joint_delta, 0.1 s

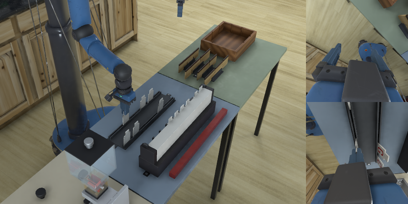R joints 44 -8 96 0 -88 -105, 295 -425 92, 0 1 -100, 87 -49 0, 3. L joints 23 17 86 0 -103 -23, 501 395 202, 0 0 -100, 0 -100 0, 94. Torso joints 845. Base. Camera 552 -1627 1202, -8 75 -65, 99 11 0

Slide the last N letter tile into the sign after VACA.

R500500502500498500497 B500500500
